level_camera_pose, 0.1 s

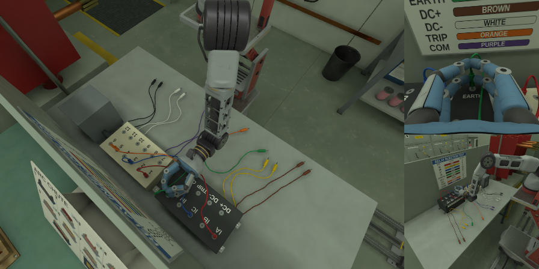R -104 672 139, -63 -1 -77, -77 3 63, 0, tips 19 -6 143, 18 4 143, -18 10 144, -18 -10 144. Base. Camera 830, 1 89 45, 100 -1 0
R474668285437499423423503563000t500500500i500500500m500500500r500500500 B500500500

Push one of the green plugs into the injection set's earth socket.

R474670285437499423423503563000t500526482i500464471m500459471r500542470
